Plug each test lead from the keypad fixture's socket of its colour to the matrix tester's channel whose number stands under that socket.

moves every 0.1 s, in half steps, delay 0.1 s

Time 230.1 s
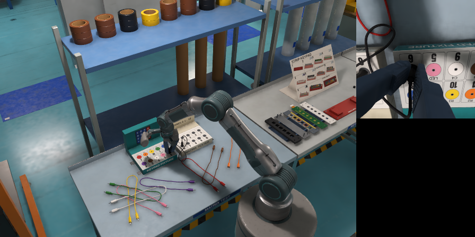C539 R472823577498600509402500478010e534703524

hold
R504500499
R504498499500500500510
R504498499500500500507
R504498499
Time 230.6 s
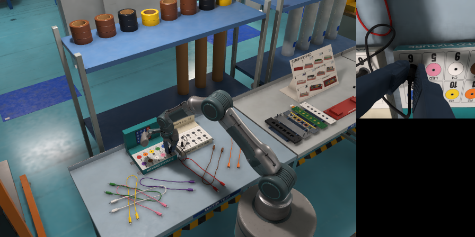C539 R472823577498600509402500478020e534702523

hold
hold
R504496499
R502492499
R502480499
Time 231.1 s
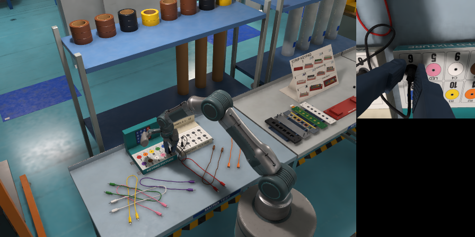C539 R472823577498600509402500478017e534702523

R502462499
R503436497498500501500
R509414495494496502500
R532406482484488501500
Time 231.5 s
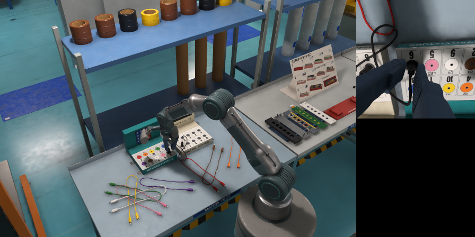C539 R473814577498600508402500478017e538697521

R559416467469480501515
R587446450456472499500
R605478439449470497500
R609494433448470493500
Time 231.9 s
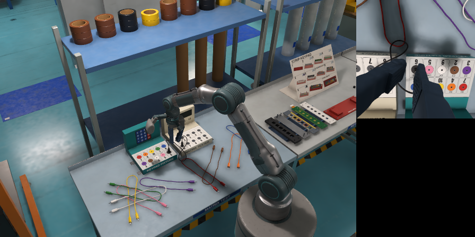C539 R486799569498599484407493463029e548690521

R607496434447470491500
R606496436445470485500
R604500437444470481500
R604508437446472475500
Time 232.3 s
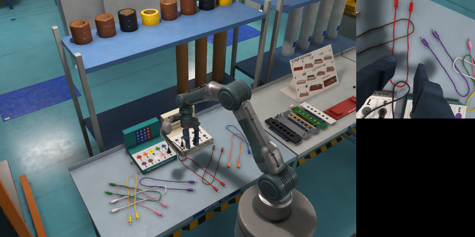C539 R508799556512586451416483449032e551692528

R606518436450472471500
R604536437453474468500
R598554437458476465500
R581568438464480465500
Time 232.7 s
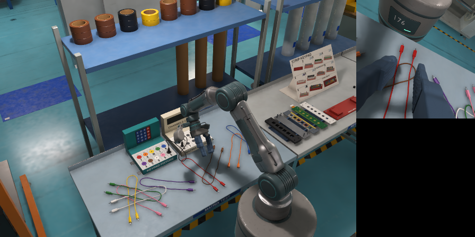C539 R529804544538560430423479440032e546702536

R563574439472482469500
R543566447481488479500
R525550459490492486500
R515532473
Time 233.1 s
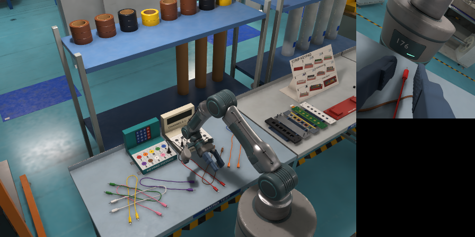C539 R540818533555538426425482436032e538716541

R509522483
hold
R503502497
hold
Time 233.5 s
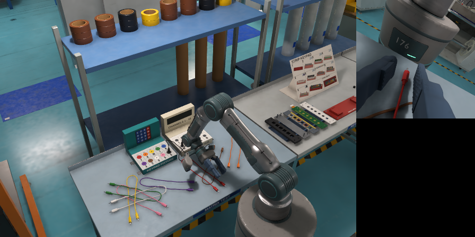C539 R542823530557537426426483435032e537717541

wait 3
R499498498
hold
hold
R501498498
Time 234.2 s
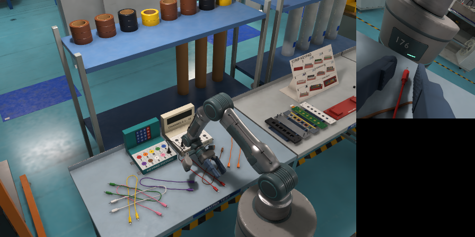C539 R541823530556537426426483435032e537717541

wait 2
R508508493500500500490
R517518488
R521524485
R521524485500500500497
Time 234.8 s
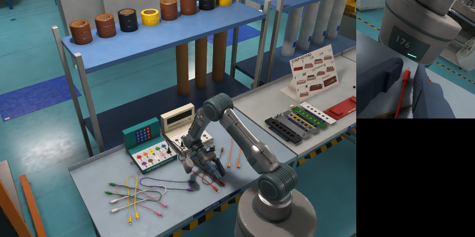C539 R544826528556537426426483435022e537719542

R516524483
R511524482
R508522485
R507518488
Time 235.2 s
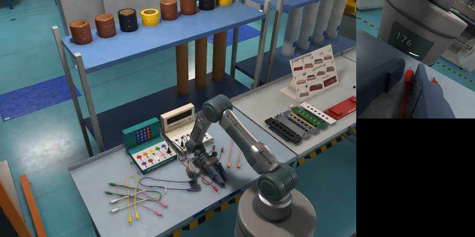C539 R546831525557536426426483435019e536722543

R504510493
R504510493501500502496
hold
hold
